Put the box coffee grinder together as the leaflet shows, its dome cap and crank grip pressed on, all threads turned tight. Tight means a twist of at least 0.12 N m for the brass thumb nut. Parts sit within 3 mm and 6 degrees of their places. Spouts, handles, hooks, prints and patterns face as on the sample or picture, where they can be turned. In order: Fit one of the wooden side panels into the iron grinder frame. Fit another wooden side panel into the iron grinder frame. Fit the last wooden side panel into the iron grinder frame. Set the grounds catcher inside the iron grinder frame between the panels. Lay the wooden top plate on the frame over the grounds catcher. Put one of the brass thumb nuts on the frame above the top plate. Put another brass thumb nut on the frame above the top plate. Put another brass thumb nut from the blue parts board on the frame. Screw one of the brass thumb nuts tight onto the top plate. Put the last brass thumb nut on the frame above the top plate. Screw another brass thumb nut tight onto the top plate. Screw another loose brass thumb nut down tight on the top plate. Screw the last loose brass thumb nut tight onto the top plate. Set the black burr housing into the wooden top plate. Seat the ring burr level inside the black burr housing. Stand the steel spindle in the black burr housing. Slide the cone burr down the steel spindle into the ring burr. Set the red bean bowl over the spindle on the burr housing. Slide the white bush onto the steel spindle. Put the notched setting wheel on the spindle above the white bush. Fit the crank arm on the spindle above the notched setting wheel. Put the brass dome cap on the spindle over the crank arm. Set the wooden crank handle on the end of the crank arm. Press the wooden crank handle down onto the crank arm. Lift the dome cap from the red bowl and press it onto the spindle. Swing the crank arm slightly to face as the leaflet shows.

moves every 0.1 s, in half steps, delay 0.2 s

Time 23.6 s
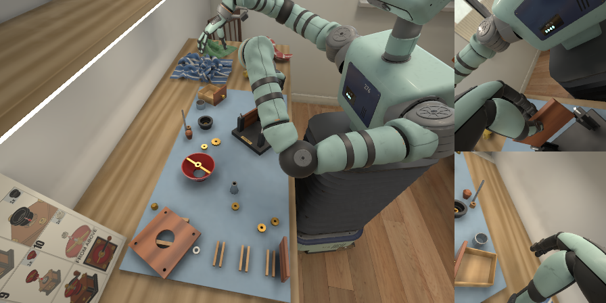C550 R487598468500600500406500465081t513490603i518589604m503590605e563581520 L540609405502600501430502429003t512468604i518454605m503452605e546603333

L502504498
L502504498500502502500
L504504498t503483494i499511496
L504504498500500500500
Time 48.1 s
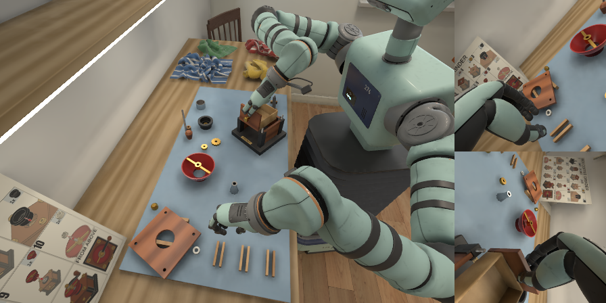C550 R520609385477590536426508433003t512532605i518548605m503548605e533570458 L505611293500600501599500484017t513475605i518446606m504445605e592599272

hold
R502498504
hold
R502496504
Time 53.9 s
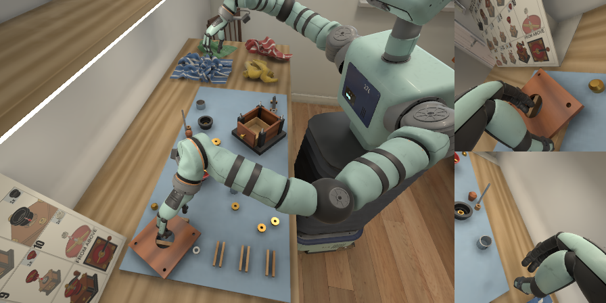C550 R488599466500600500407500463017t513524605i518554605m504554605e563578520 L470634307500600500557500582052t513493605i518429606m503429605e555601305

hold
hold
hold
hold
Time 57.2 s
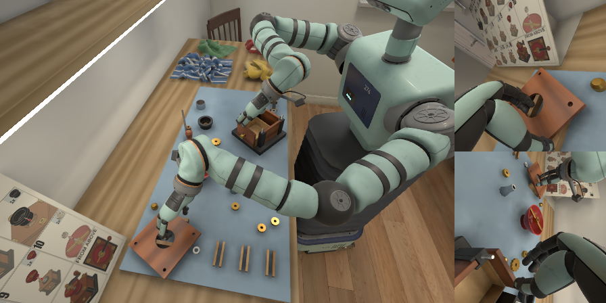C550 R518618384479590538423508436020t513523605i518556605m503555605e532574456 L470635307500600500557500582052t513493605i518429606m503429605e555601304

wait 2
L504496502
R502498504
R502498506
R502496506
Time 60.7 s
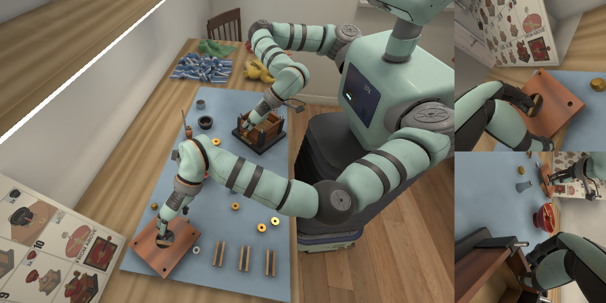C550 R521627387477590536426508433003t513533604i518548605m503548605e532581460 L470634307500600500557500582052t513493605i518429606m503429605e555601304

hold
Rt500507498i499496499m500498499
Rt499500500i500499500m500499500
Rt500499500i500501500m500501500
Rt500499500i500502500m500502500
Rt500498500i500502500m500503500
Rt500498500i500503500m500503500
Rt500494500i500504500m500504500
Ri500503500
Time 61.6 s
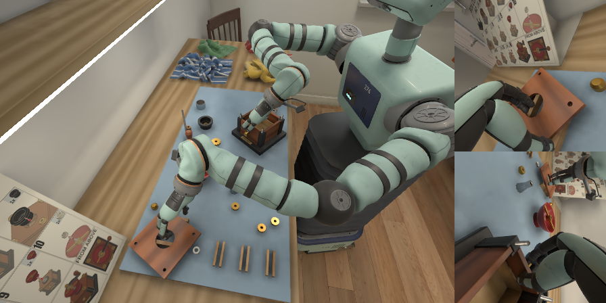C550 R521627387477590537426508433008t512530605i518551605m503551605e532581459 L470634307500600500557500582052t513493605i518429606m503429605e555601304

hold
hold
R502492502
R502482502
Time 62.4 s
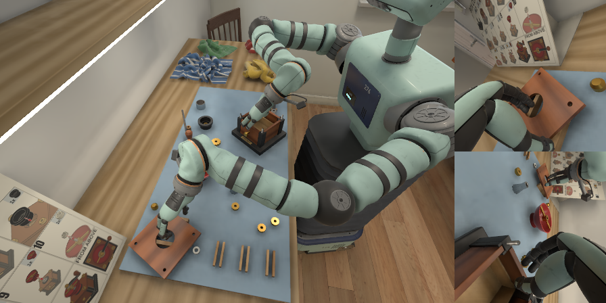C550 R521623387477590537426508433017t512524605i518554605m503554605e532578460 L470635307500600500557500582052t513493605i518429606m503429605e555601304

R476448565490508498500
R467460585486510496500e513512594
R461470595486512496500
R459476597486512496500
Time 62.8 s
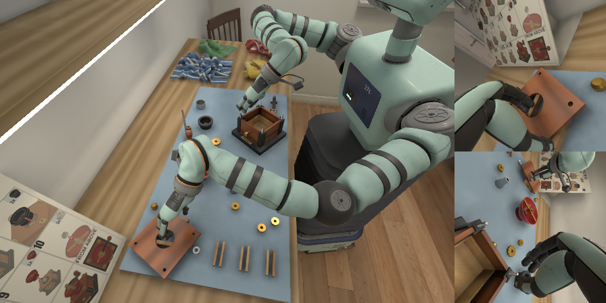C550 R517612397480592532423505436017t512524605i518554605m503554605e534572469 L470635307500600500557500582052t513493605i518429606m503429605e555601304

R461476595486512494500
R463478595488514494500
R461478595488514496500
R461480595486512496500
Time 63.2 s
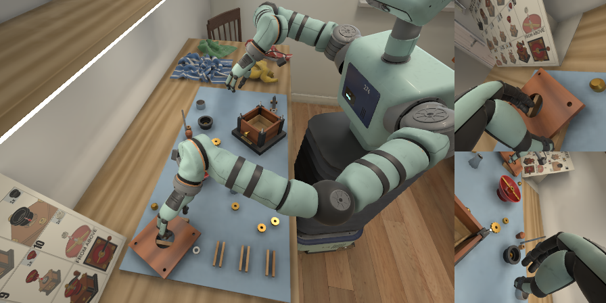C550 R509607415485596524419502442017t512524605i518554605m503554605e540576492 L470634307500600500557500582052t513493605i518429606m503429605e555602304

R461482595486514494500
R459482595488514494500
R461480595488512494500
R461480595488514494500
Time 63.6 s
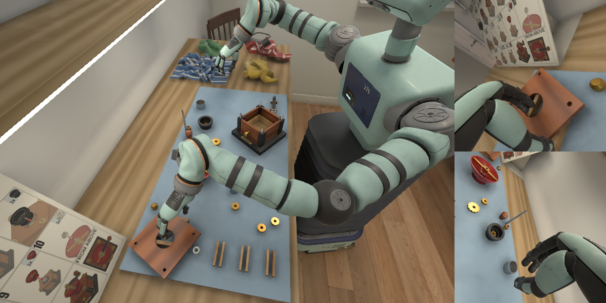C550 R499603439492599513413499451017t512524605i518554605m503554605e551578509 L470634307500600500557500582052t513493605i518429606m503429605e555602304

R463480589488514494500
R467482581490512494500
R472486567492508494500
R482490547494506496500
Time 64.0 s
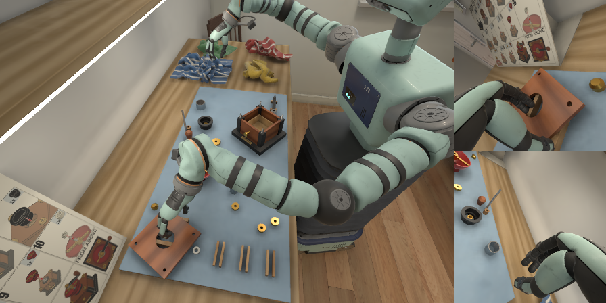C550 R490600459497600504408499460017t512524605i518554605m503554605e561577518 L470634307500600500557500582052t513493605i518429606m503429605e555602304

R491492524498504498500
R498494508
R502496500
hold
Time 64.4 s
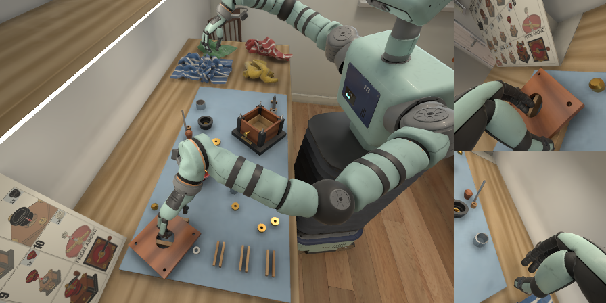C550 R487598468500600500407500464017t512524605i518554605m503554605e564577520 L470634307500600500557500582052t513493605i518429606m503429605e555602304

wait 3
R504498496
hold
hold
R502496498
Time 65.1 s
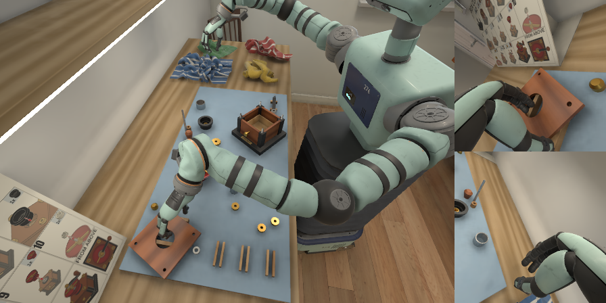C550 R487598468500600500407500464017t512524605i518554605m503554605e564577520 L470634307500600500557500582052t513493605i518429606m503429605e555602304

hold
L504498500
L502508500
L502518498t500499500i500502500m500503500
L504522498t500497500i500504500m500505500
L504518500m500505500
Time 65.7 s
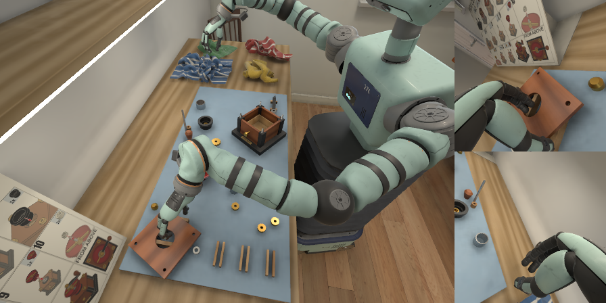C550 R487598468500600500407500464017t512524605i518554605m503554605e564577520 L470636307500600500557500582052t513493605i518429606m503429605e555602304

L502508500t500497500i500504500m500505500
Lt500497500i500505500m500505500
L504498500t500502500i500505500m500505500
Li500506500m500505500
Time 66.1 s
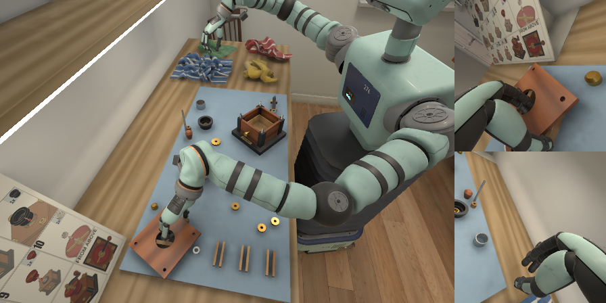C550 R487598468500600500407500464017t512524605i518554605m503554605e564577520 L470640307500600500557500582045t513491605i518433606m503435605e556604304

Li500506500m500505500
Li500506500m500505500
Li500506500m500505500
Li500507500m500506500
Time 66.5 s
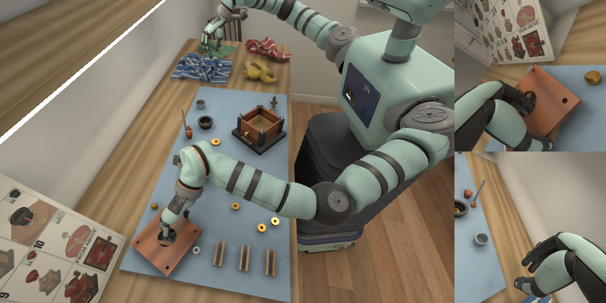C550 R487598468500600500407500464017t512524605i518554605m503554605e564577520 L470640307500600500557500582040t513492605i518440606m503440605e556604304

Li500501500m500506500
Lt500494500i500503499m500501499
L504494500t501485499i500507497m500501498
L506480502500502500500t501478497i500512496m500503497
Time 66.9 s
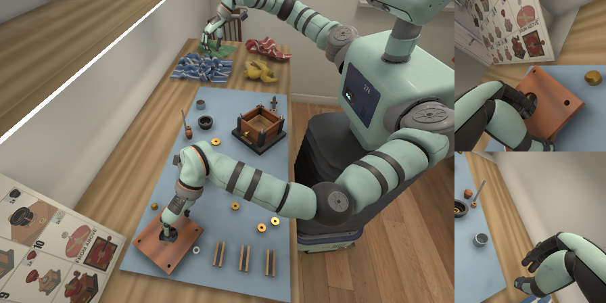C550 R487598468500600500407500464017t512524605i518554605m503554605e564577520 L470640307500600500557500582038t513495605i518445606m503445606e556604304

L510460508500504500500t501479497m500505498
L521444523500514500500t501479497i499515496m500508498
L533436541500526500500
L544442551500532500500
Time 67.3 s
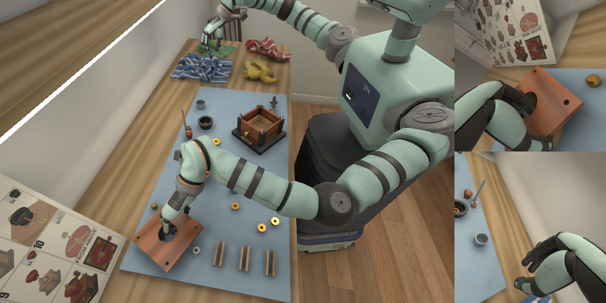C550 R486598468500600500407500464017t512524605i518554605m503554605e564577520 L471634309500600500560500580035t512492605i518444605m503444605e556603303

L548452554500534500500i499515495
L550462556500536498500
L550468558502538498500
L550470558502538498500
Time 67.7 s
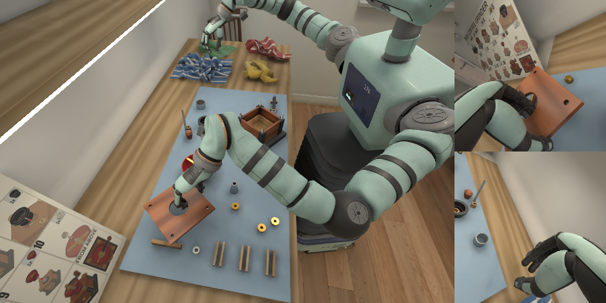C550 R487598468500600500407500464017t512524605i518554605m503554605e564577520 L479624318499600499575501566035t512492605i517445606m503445605e560601297

L550474558500536498500
L550476558500536500500
L548478560502538500500
L548480558502538498500
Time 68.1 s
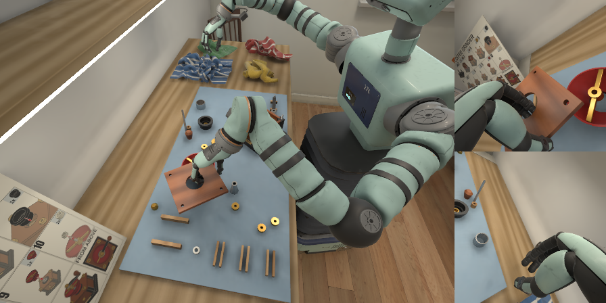C550 R487598468500600500407500464017t512524605i518554605m503554605e564577520 L490618332500600499592501540035t512492605i517445606m503445605e563600293

L550482558502536498500
L550482558502536500500
L548482558500538500500
L548484558500538498500
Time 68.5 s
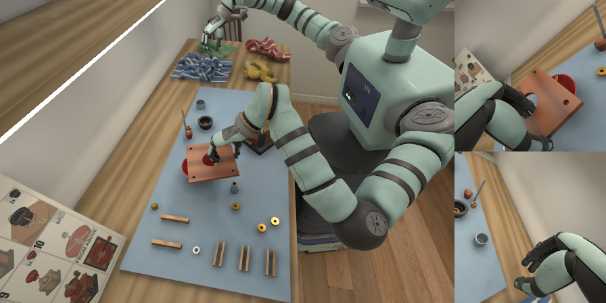C550 R487598468500600500407500464017t512524605i518554605m503554605e563577520 L501614345499600500599501513035t512492605i517445606m503445605e564599292

L550484558502538498500
L550486558502538500500
L550486558502538500500
L550488560500538498500e483510523
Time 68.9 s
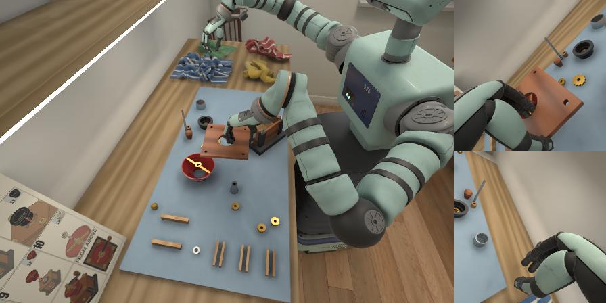C550 R487598468500600500407500464017t512524605i518554605m503554605e563577520 L511611358499600500599500484035t512492605i517445606m503445605e563599293

L548488558500536498500
L548490558502536500500
L548494558502536500500
L548498556500536500500
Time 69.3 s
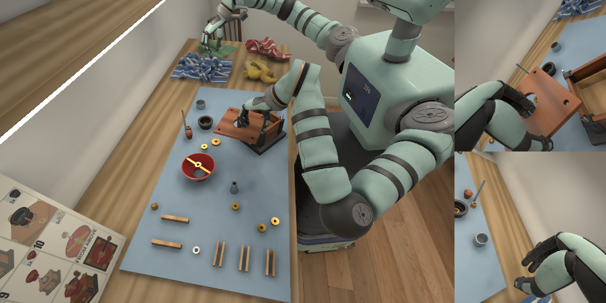C550 R487598468500600500407500464017t512524605i518554605m503554605e563577520 L522609371500600499590500457035t512492605i517445606m503445605e560599297

L548502556500536500500e481524537
L546510552502534500500
L540520545502530498500
L527526531502520498500
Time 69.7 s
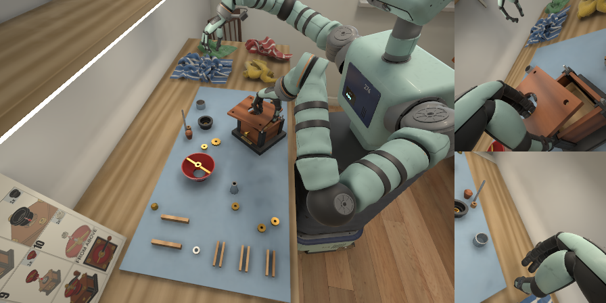C550 R487598468500600500407500464017t512524605i518554605m503554605e563577520 L532610384499600500575500434035t512492605i517445606m503445605e556602304

L517526515500510500500
L510514504500504500500
L504502500
hold
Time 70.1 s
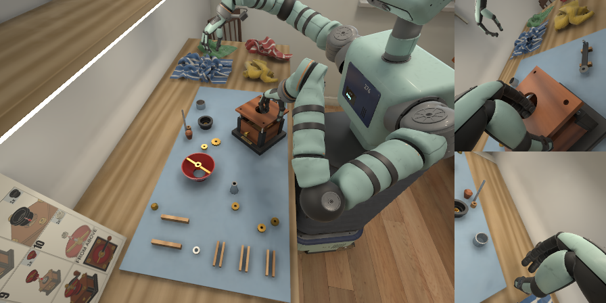C550 R486598468500600500407500464017t512524605i518554605m503554605e563577520 L537616390500600500566500425035t512492605i517445606m503445605e555608309

hold
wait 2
L502496496
L500498496
hold
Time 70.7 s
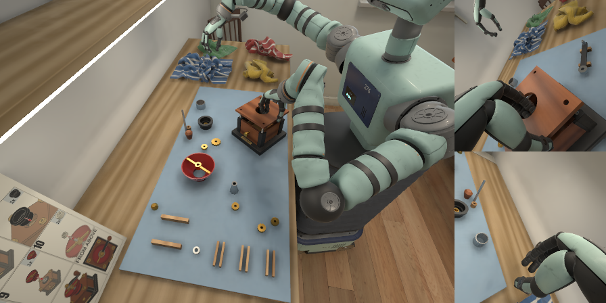C550 R487598468500600500407500464017t512524605i518554605m503554605e564577520 L537616390500600500566500425035t512492605i517445606m503445605e555609309

hold
hold
L504498498502502502500
L504502496506502502500
L504506496506500500500
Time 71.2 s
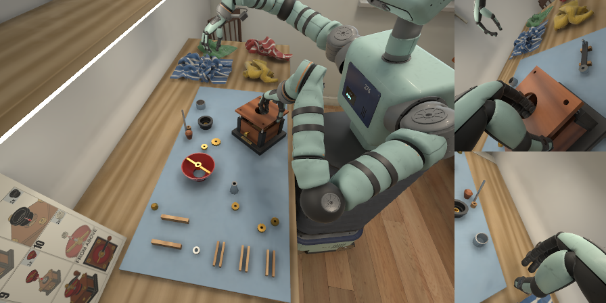C550 R487598468500600500407500464017t512524605i518554605m503554605e563577520 L536616390500600500566500425035t512492605i517445606m503445605e555609308

L504508498504500500500
L504508498
L504506498
L502506500e504520504
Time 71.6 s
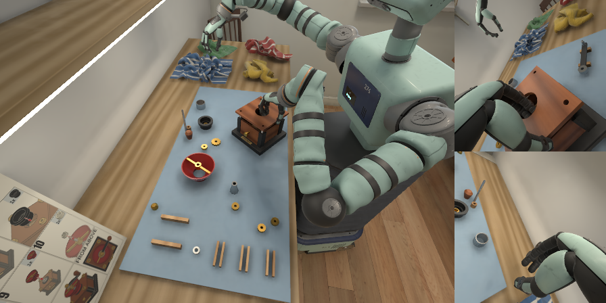C550 R487598468500600500407500464017t512524605i518554605m503554605e564577520 L537618390500600503565502424035t512492605i517445606m503445605e557613308

L502508500
L502508498
L502506498
L504506498
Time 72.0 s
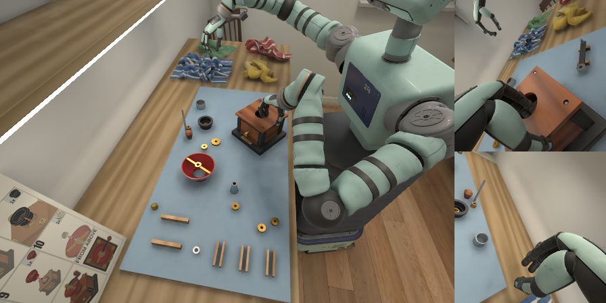C550 R487598468500600500407500464017t512524605i518554605m503554605e563577520 L537621390500600504565503424035t512492605i517445606m503445605e558616308

L504506498
L502504500
L502500500
hold
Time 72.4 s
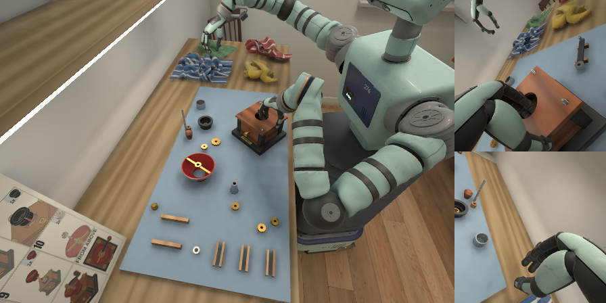C550 R487598468500600500407500464017t512524605i518554605m503554605e563577520 L537623390500600504565503424035t512492605i517445606m503445605e559618308

hold
Lt500489499i500508498m500504499
Lt500499500i500501500m500501500
Lt500501500i500499500m500499500
L502498498t500501500i500498500m500498500
Lt500501500i500498500m500497500
Lt500502500i500497500m500497500
Lt500506500i500489500m500488500
Lt500504500i500487499m500488500
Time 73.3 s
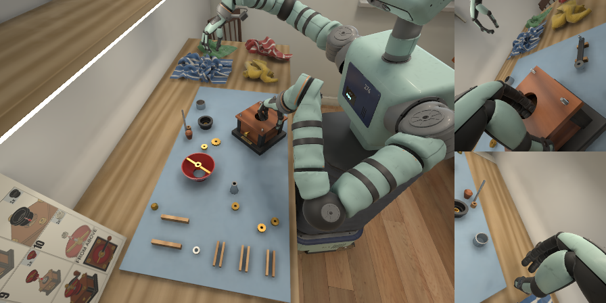C550 R487598468500600500407500464017t512524605i518554605m503554605e563577520 L537623390500600504565503424040t512495604i517443606m503443606e559618308

Lt500501500
Lt500497500i501496499
L504490500t500495500
L504476500t500494500
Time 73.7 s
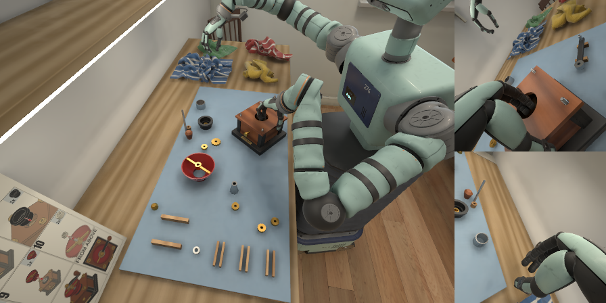C550 R487598468500600500407500464017t512524605i518554605m503554605e563577520 L537623390500600504565503424055t512499605i517431605m503431606e559619308

L502470498
L502470498
L504476500
Lt500499500
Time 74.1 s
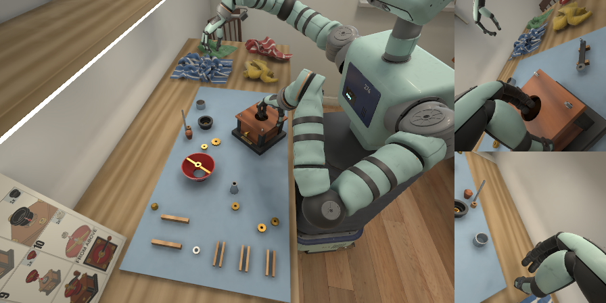C550 R487598468500600500407500464017t512524605i518554605m503554605e563577520 L537620390500600504565503424051t512493605i518430605m503430606e557615308

L502496498
hold
hold
Li499499500m501501499
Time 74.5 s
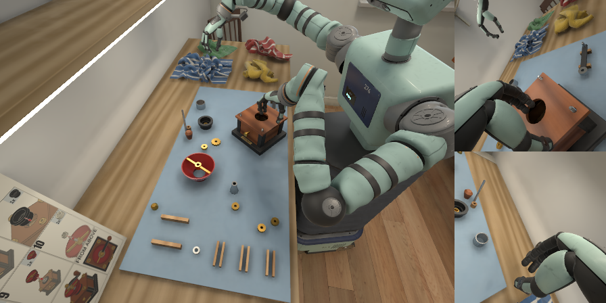C550 R487598468500600500407500464017t512524605i518554605m503554605e563577520 L537617390500600504565503424049t512492604i518430605m503430606e556612308

Lt500504501i498494501m501511495
Lt500511501i497487501m501526483
Lt500516499i496485499m501530469
Lt501514498i497488498m501522466
Li498494498
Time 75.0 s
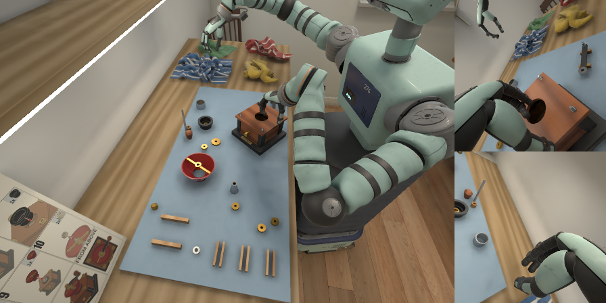C550 R487598468500600500407500464017t512524605i518554605m503554605e563577520 L537617390500600504565503424052t512499606i516420606m504449595e556612308

hold
Lt500502499m501501495
Lm501500496
L502488496t499495501i499506501
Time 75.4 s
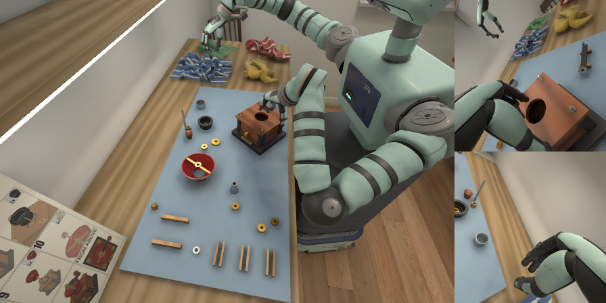C550 R487598468500600500407500464017t512524605i518554605m503554605e563577520 L537617390500600504565503424059t513510604i513412604m505464566e556612308

L500470494500498500500t500489501i500512501e494484500
L493458478500494500500t500484501i500511501
L482456451500486500500t500486500i500512500
L471466425500478500500t500488500i500512500
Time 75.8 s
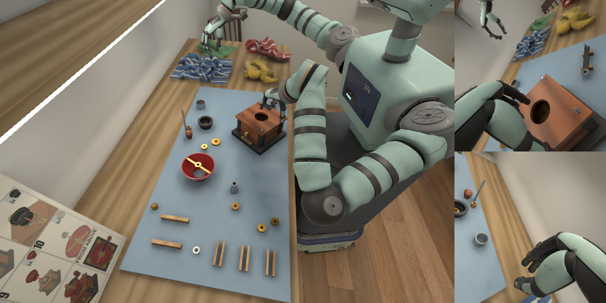C550 R487598468500600500407500464017t512524605i518554605m503554605e563577520 L536613389500600504566503425048t513503604i513420605m506464563e556610308

L465486407498474500500t500488500i500512500e538494443
L463504401498474500500t500494500i500505500e546514446
L461516401498472500500t500496500i500505500e548522450
L461524403498472500500t500498500e549524458
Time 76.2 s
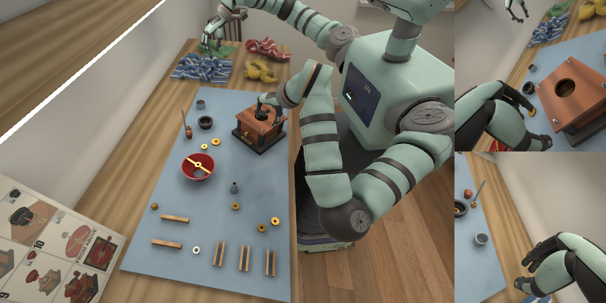C550 R487598468500600500407500464017t512524605i518554605m503554605e563577520 L529608372500600503578502437026t513488604i513434605m506464563e561604297

L461530405498474498500t500501500i500501500e549528464
L461532405496474500500t500496499i500505499m500500499e545528472
L463536407496472500500t500499500i500501500m499500500e541532479
L465542409498472500500t500497500i500503500e539534483
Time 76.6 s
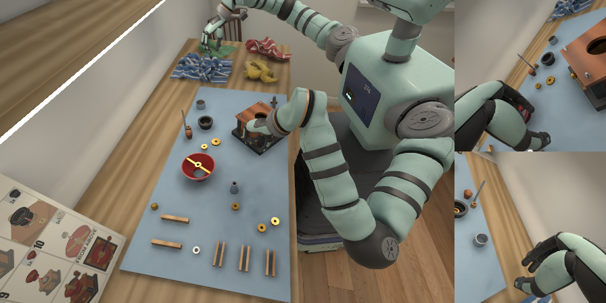C550 R487598468500600500407500464017t512524605i518554605m503554605e563577520 L520614351500600503589501454023t513486604i513437605m506464563e572609287

L465548411498474500500t500500501i500499500e538536489
L467554419496478500500i500499500e532540497
L474558433496480502500e526544503
L482556455498486502500e522542507
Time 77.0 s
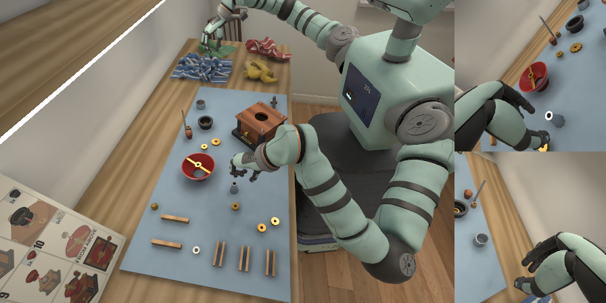C550 R487598468500600500407500464017t512524605i518554605m503554605e563577520 L512624331500600501596500472020t513484605i513439605m505464562e581616282

L491546476498492500500
L498530492
hold
L502500500
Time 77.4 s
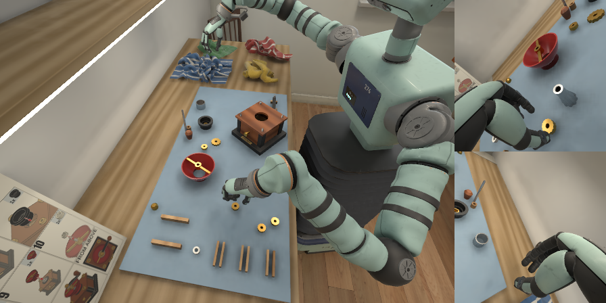C550 R487598468500600500407500464017t512524605i518554605m503554605e564577520 L508635322500600500598500481021t513484605i513438605m505464563e587624283

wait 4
L502496502
hold
L502498502
hold
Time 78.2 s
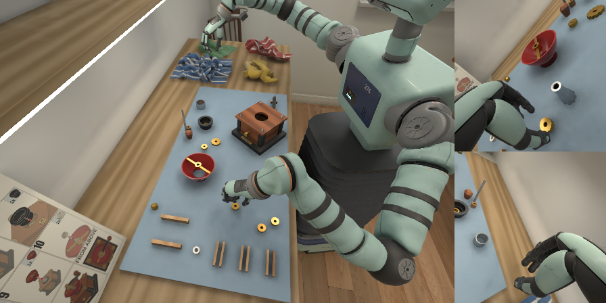C550 R487598468500600500407500464017t512524605i518554605m503554605e563577520 L508636322500600500598500481021t513484605i513438605m505464563e587625283

hold
L504510500
L504524500t500496499i500502500
L502528500t500493499i500504500
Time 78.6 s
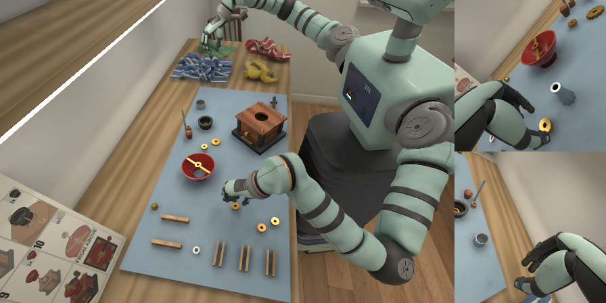C550 R487598468500600500407500464017t512524605i518554605m503554605e563577520 L508637323500600500598500481021t513484605i513438605m505464563e587625283

L502524500t500494500i500504500
L502512500i500504500
Lt500497500i500505500
Lt500496500
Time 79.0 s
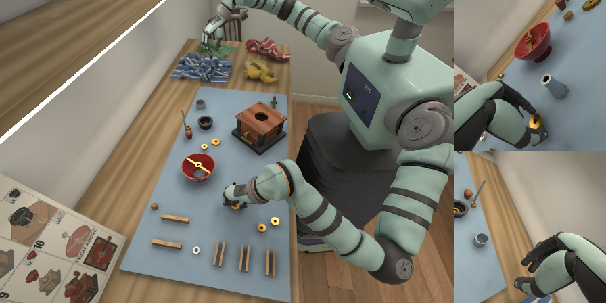C550 R487598468500600500407500464017t512524605i518554605m503554605e563577520 L508642323500600500598500481014t513479604i513441605m505464562e589628284

Lt500495500i500505500
Lt500498500i500503500
Lt500497499i500504499m501500499
Lt500493497i501508497m501500498
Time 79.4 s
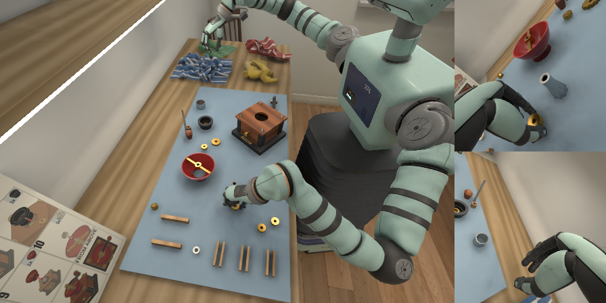C550 R487598468500600500407500464017t512524605i518554605m503554605e563577520 L508643323500600500598500481009t513476605i513444606m505464562e589629284

Lt500490497i501511497m500500497
Lt501490497m500500497
Lt501490497m500500497
L502494500t501491498i501508498m500500497
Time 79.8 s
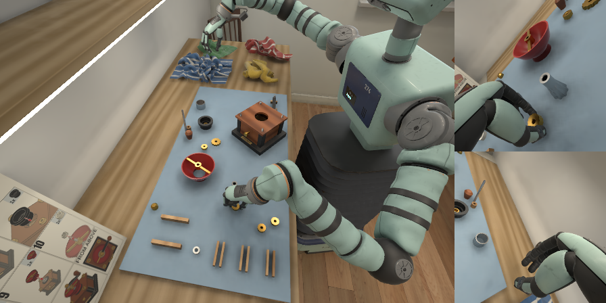C550 R487598468500600500407500464017t512524605i518554605m503554605e563577520 L508643323500600500598500481008t512475604i513446605m505464560e589629284

L502480502t501495499i501505499
L504462506t501496499i501504499m500500497
L509444526e474474499
L514432546m500499499e462466503
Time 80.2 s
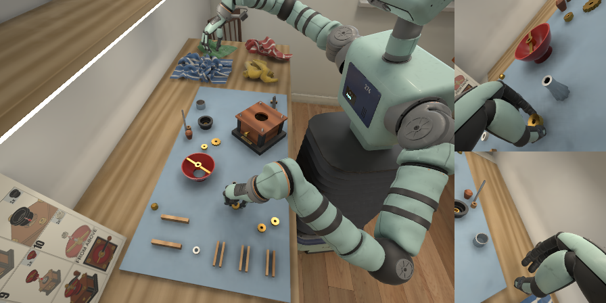C550 R487598468500600500407500464017t512524605i518554605m503554605e563577520 L508640323500600500598500481008t513475604i513446605m505464557e589628284

L518432565t501495499e454460508
L523440581t501494498i501506498e448458514
L525448591500500500500t501493498i501507498m500500499e443458522
L525456593t501491498i501508498e441458530
